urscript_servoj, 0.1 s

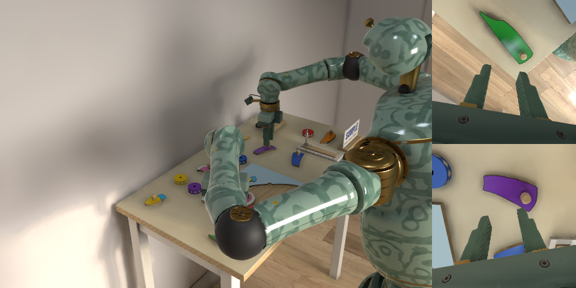R joints 106 29 -102 78 -115 95 5, 610 -177 62, -1 0 -100, 24 -97 0, 36. L joints 101 75 -83 128 129 -114 31, 420 324 126, 0 0 -100, -86 -50 0, 35. Torso joints 196. Base. Camera -117 1014 826, 55 -68 -49, -78 -62 -3
servoj([1.8535, 0.5064, -1.7734, 1.3553, -2.0118, 1.6661, 0.0918]) # right
rq_move(172) # right
servoj([1.7602, 1.3039, -1.4467, 2.2289, 2.2462, -1.9953, 0.5409]) # left
rq_move(174) # left
set_torso([0.196])
set_base([0.000, 0.000, 0.0000])

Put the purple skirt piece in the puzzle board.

servoj([1.8494, 0.5228, -1.8048, 1.2757, -1.9831, 1.6328, -0.1972]) # right
